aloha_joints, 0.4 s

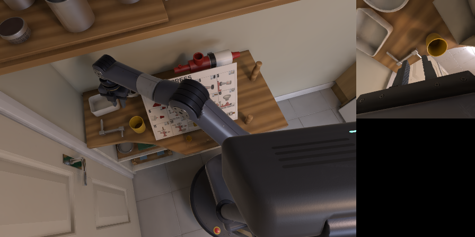R joints -46 58 35 9 87 -109, 475 478 178, -11 13 -99, -44 -90 -7, 30. Torso joints 570. Base. Camera -21 281 974, 41 -4 -91, -25 -97 -7
[-0.797, 1.009, 0.606, 0.165, 1.510, -1.905, 0.27, 0.570, 0.000, 0.000, 0.000]

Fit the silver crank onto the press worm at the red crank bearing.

[-0.960, 1.086, 0.705, 0.027, 1.348, -2.082, 0.27, 0.570, 0.000, 0.000, 0.000]
